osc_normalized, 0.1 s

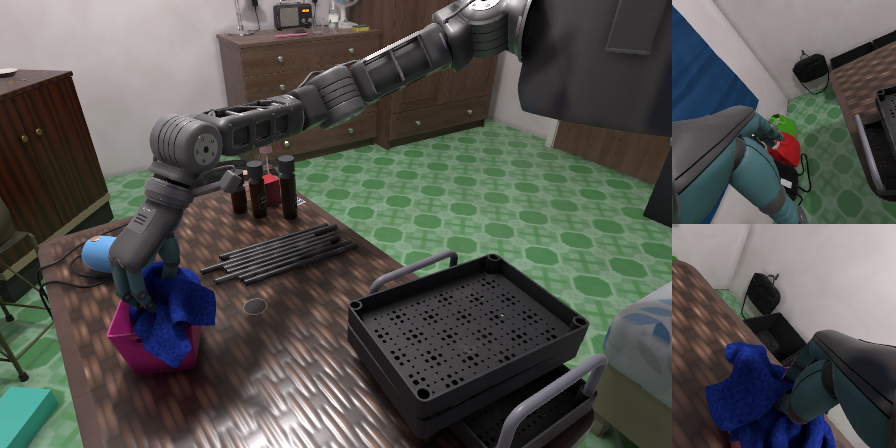R 712 -445 118, 1 1 -100, 100 0 1, 2, tips 16 42 122, 17 60 126, 4 59 126, -13 53 122. L 451 194 307, 0 0 -100, -100 0 0, 96, tips 15 12 123, 21 -106 124, 4 -106 125, -13 -107 122. Base. Camera 959 33 531, -70 -49 -52, -57 82 -1

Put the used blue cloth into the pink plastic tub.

[-0.002, -0.007, -0.073, 0.000, 0.000, 0.000, 1.00, 0.000, 0.000, 0.000, 0.000, 0.000, 0.000, 0.000, 0.000, 0.000, 0.000, 0.000, 0.000, 0.000, 0.000, 0.000, 0.000, 0.000, 0.000, -1.00, 0.000, 0.000, 0.000, 0.000, 0.000, 0.000, 0.000, 0.000, 0.000, 0.000, 0.000, 0.000, 0.000, 0.000, 0.000]
